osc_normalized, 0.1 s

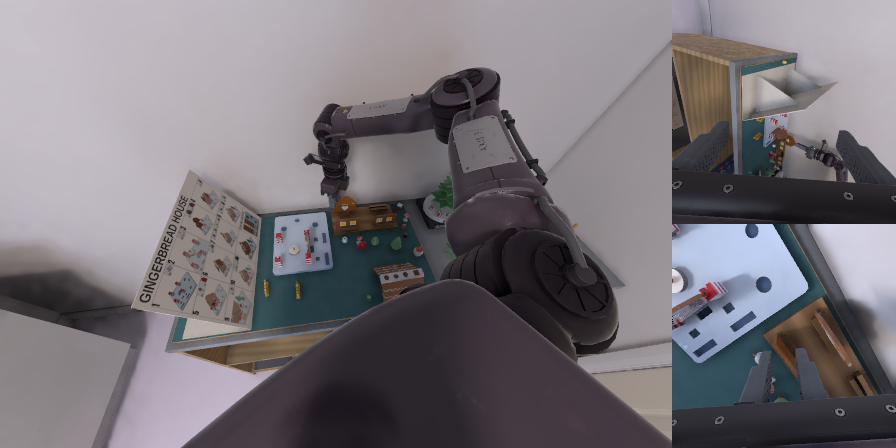R 538 -371 152, 0 0 -100, 51 -86 0, 23. L 262 439 365, 66 -56 -50, 45 -23 86, 110. Base. Head -38 52. Camera 113 -46 714, 48 -38 -79, -61 -79 0

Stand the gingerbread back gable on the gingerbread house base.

[0.022, -0.097, -0.004, -0.003, -0.003, 0.185, 0.58, 0.000, 0.000, 0.000, 0.000, 0.000, 0.000, -1.00, 0.000, 0.000, 0.000, 0.000, 0.000]
